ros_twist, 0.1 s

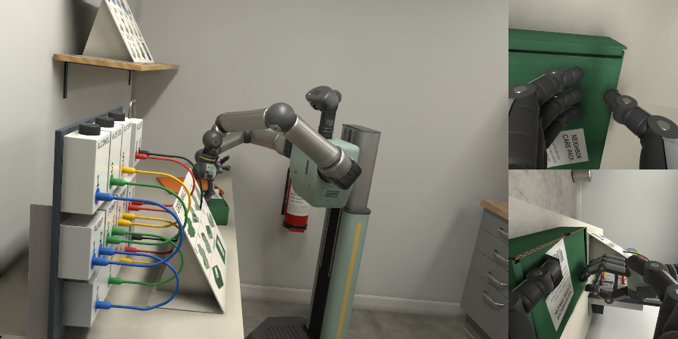R 460 -98 981, -12 97 -20, -6 20 98, 70, tips 0 -44 145, 23 102 129, 0 43 147, -23 101 130. L 567 41 942, 14 -1 -99, 99 -3 14, 20, tips 0 20 145, 23 -18 146, 0 -18 146, -23 -18 147. Base. Camera 912 1725 1451, -31 -93 -21, -95 29 13

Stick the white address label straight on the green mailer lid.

right_twist: {linear: {x: -0.001, y: 0.016, z: -0.006}, angular: {x: 0.00, y: 0.00, z: 0.00}}
right_gripper: {position: 0.070}
right_thumb: {thumb_x: 0.000, thumb_y: 0.000, thumb_z: 0.000}
right_index: {index_x: 0.000, index_y: 0.000, index_z: 0.000}
right_middle: {middle_x: 0.000, middle_y: 0.000, middle_z: 0.000}
right_ring: {ring_x: 0.000, ring_y: 0.000, ring_z: 0.000}
left_twist: {linear: {x: 0.000, y: 0.000, z: 0.000}, angular: {x: 0.00, y: 0.00, z: 0.00}}
left_gripper: {position: 0.028}
left_thumb: {thumb_x: 0.000, thumb_y: 0.000, thumb_z: 0.000}
left_index: {index_x: 0.000, index_y: 0.000, index_z: 0.000}
left_middle: {middle_x: 0.000, middle_y: 0.000, middle_z: 0.000}
left_ring: {ring_x: 0.000, ring_y: 0.000, ring_z: 0.000}
cmd_vel: {linear: {x: 0.000, y: 0.000}, angular: {z: 0.00}}
